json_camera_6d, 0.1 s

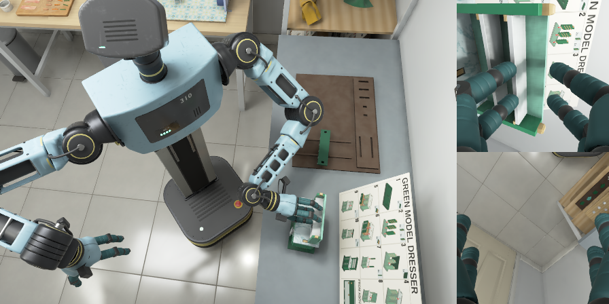R -316 265 813, 7 41 91, 83 -53 17, 112, tips 19 -66 131, 19 66 131, -19 66 131, -19 -66 131. L 266 196 1037, 92 32 23, 33 -31 -89, 30, tips 19 23 131, 19 -23 131, -19 -23 131, -19 23 131. Base. Camera 1261, -7 -41 -91
{"right": {"position": [-0.316, 0.265, 0.813], "rotation": [-0.553, -0.740, 0.382, 0.830, -0.531, 0.173], "gripper": 0.112, "thumb": [0.019, -0.066, 0.131], "index": [0.019, 0.066, 0.131], "middle": [-0.019, 0.066, 0.131], "ring": [-0.019, -0.066, 0.131]}, "left": {"position": [0.266, 0.196, 1.037], "rotation": [0.213, -0.894, 0.394, 0.330, -0.314, -0.890], "gripper": 0.030, "thumb": [0.019, 0.023, 0.131], "index": [0.019, -0.023, 0.131], "middle": [-0.019, -0.023, 0.131], "ring": [-0.019, 0.023, 0.131]}, "base": [0.000, 0.000, 0.000]}

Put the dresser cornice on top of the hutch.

{"right": {"position": [-0.316, 0.265, 0.813], "rotation": [-0.553, -0.740, 0.383, 0.830, -0.531, 0.173], "gripper": 0.112, "thumb": [0.019, -0.066, 0.131], "index": [0.019, 0.066, 0.131], "middle": [-0.019, 0.066, 0.131], "ring": [-0.019, -0.066, 0.131]}, "left": {"position": [0.243, 0.190, 1.038], "rotation": [0.213, -0.895, 0.391, 0.365, -0.299, -0.882], "gripper": 0.030, "thumb": [0.019, 0.022, 0.131], "index": [0.019, -0.023, 0.131], "middle": [-0.019, -0.023, 0.131], "ring": [-0.019, 0.023, 0.131]}, "base": [0.000, 0.000, 0.000]}
